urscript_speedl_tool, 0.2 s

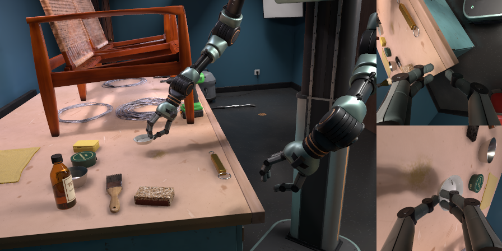R -170 467 1220, -55 79 -25, -72 -61 -33, 0, tips 0 -8 144, 12 9 146, -12 9 146. L 200 443 763, -52 77 38, 62 64 -45, 22, tips 0 20 146, 12 -19 147, -12 -19 147. Camera 537, -2 33 94, 100 6 0

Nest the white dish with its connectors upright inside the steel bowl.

speedl(in_tool([0.214, -0.003, -0.022, -0.03, 0.45, -0.56]), a=5) # right
rq_move(255) # right
set_thumb([0.000, 0.000, 0.000]) # right
set_index([0.000, 0.000, 0.000]) # right
set_middle([0.000, 0.000, 0.000]) # right
speedl(in_tool([0.000, 0.000, 0.000, 0.00, 0.00, 0.00]), a=5) # left
rq_move(210) # left
set_thumb([0.000, 0.000, 0.000]) # left
set_index([0.000, 0.000, 0.000]) # left
set_middle([0.000, 0.000, 0.000]) # left
